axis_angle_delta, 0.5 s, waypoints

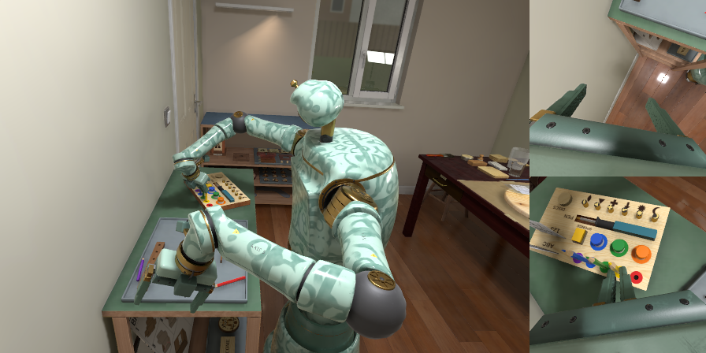R 469 -390 88, -34 -46 -82, -81 59 0, 9. L 486 372 220, 42 -9 -90, -90 -16 -41, 105. Base. Camera 367 873 735, -11 -90 -41, -99 10 6

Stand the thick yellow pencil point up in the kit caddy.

right position: 0.0 0.0 -0.7; gripper: 0.7
left position: 0.0 0.0 0.0
base: 0.0 0.0 0.0
